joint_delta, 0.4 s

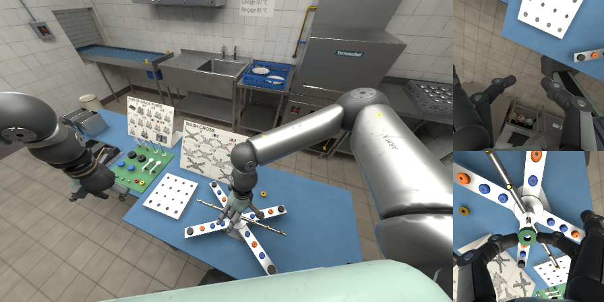R joints 95 24 -112 126 -71 -8 62, 363 -87 179, -1 0 -100, -62 78 0, 23, tips 0 -23 129, 23 82 143, 0 18 130, -23 91 139. L joints 136 60 -128 135 -81 14 -122, 391 319 334, 2 9 -100, -18 -98 -9, 38, tips 0 29 145, 23 -102 129, 0 -27 146, -23 -102 130. Torso joints 913. Base. Head -7 47. Camera 135 -8 779, 68 -8 -73, -12 -99 0

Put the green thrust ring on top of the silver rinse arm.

R465493480475516464480485t500503499i500500500m500495498r500500500 Lt500500500i500500500m500500500r500498499 B500500500
